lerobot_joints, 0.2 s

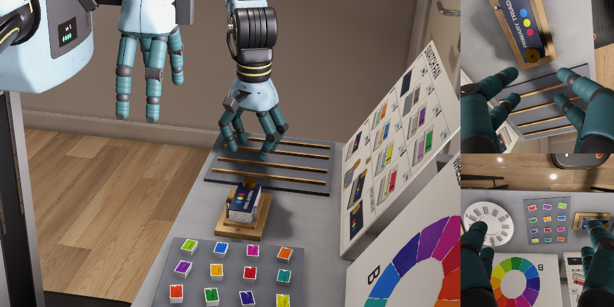R joints 140 79 -110 115 -69 112 129, 366 -348 320, 0 0 -100, 0 100 0, 112, tips 19 -66 131, 19 66 131, -19 66 131, -19 -66 131. L joints 97 1 -104 75 -82 81 -129, 468 -55 117, 2 6 -100, -93 37 0, 44, tips 18 30 131, 19 -30 131, -19 -30 131, -19 30 131. Torso joints 636. Base. Camera 579 -1092 611, -13 89 -44, 99 16 3
{"right_j1.pos": 139.8, "right_j2.pos": 78.7, "right_j3.pos": -110.2, "right_j4.pos": 115.0, "right_j5.pos": -68.6, "right_j6.pos": 111.8, "right_j7.pos": 128.7, "right_grip.pos": 100, "right_thumb_x.pos": 18.6, "right_thumb_y.pos": -65.9, "right_thumb_z.pos": 131.2, "right_index_x.pos": 18.6, "right_index_y.pos": 65.7, "right_index_z.pos": 131.2, "right_middle_x.pos": -18.6, "right_middle_y.pos": 65.7, "right_middle_z.pos": 131.2, "right_ring_x.pos": -18.6, "right_ring_y.pos": -65.7, "right_ring_z.pos": 131.2, "left_j1.pos": 97.2, "left_j2.pos": 0.6, "left_j3.pos": -103.8, "left_j4.pos": 74.9, "left_j5.pos": -81.8, "left_j6.pos": 81.4, "left_j7.pos": -128.9, "left_grip.pos": 39, "left_thumb_x.pos": 18.5, "left_thumb_y.pos": 30.0, "left_thumb_z.pos": 130.8, "left_index_x.pos": 18.6, "left_index_y.pos": -29.8, "left_index_z.pos": 130.9, "left_middle_x.pos": -18.6, "left_middle_y.pos": -29.6, "left_middle_z.pos": 131.3, "left_ring_x.pos": -18.6, "left_ring_y.pos": 29.8, "left_ring_z.pos": 131.2, "t1.pos": 636.3, "forward.pos": 0.0, "left.pos": 0.0, "turn_left.pos": 0.0}

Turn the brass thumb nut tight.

{"right_j1.pos": 139.8, "right_j2.pos": 78.8, "right_j3.pos": -110.2, "right_j4.pos": 115.1, "right_j5.pos": -68.7, "right_j6.pos": 111.8, "right_j7.pos": 128.7, "right_grip.pos": 100, "right_thumb_x.pos": 18.6, "right_thumb_y.pos": -65.8, "right_thumb_z.pos": 131.2, "right_index_x.pos": 18.6, "right_index_y.pos": 65.7, "right_index_z.pos": 131.2, "right_middle_x.pos": -18.6, "right_middle_y.pos": 65.7, "right_middle_z.pos": 131.2, "right_ring_x.pos": -18.6, "right_ring_y.pos": -65.7, "right_ring_z.pos": 131.2, "left_j1.pos": 102.9, "left_j2.pos": 8.1, "left_j3.pos": -100.2, "left_j4.pos": 86.3, "left_j5.pos": -77.5, "left_j6.pos": 84.1, "left_j7.pos": -125.5, "left_grip.pos": 39, "left_thumb_x.pos": 18.5, "left_thumb_y.pos": 30.1, "left_thumb_z.pos": 130.8, "left_index_x.pos": 18.6, "left_index_y.pos": -29.7, "left_index_z.pos": 130.9, "left_middle_x.pos": -18.6, "left_middle_y.pos": -29.7, "left_middle_z.pos": 131.2, "left_ring_x.pos": -18.6, "left_ring_y.pos": 30.2, "left_ring_z.pos": 131.3, "t1.pos": 637.0, "forward.pos": 0.1, "left.pos": 0.0, "turn_left.pos": 0.0}
